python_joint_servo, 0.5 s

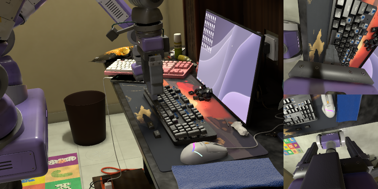R joints -30 30 -14 106 -16 51 28, 429 -71 226, 0 0 -100, 0 -100 0, 94. L joints 21 45 4 99 -44 29 -71, 499 301 51, 15 1 -99, 99 2 15, 0. Torso joints 204. Camera 221 -1168 608, 15 93 -35, 98 -19 -8
right.servo_j([-0.523, 0.526, -0.247, 1.858, -0.271, 0.896, 0.485])
right.gripper.move(0.094)
left.servo_j([0.364, 0.782, 0.073, 1.722, -0.762, 0.498, -1.245])
left.gripper.move(0.000)
torso.move(0.204)

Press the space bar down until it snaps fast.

right.servo_j([-0.521, 0.534, -0.246, 1.848, -0.269, 0.899, 0.483])
left.servo_j([0.364, 0.834, 0.055, 1.696, -0.777, 0.470, -1.234])
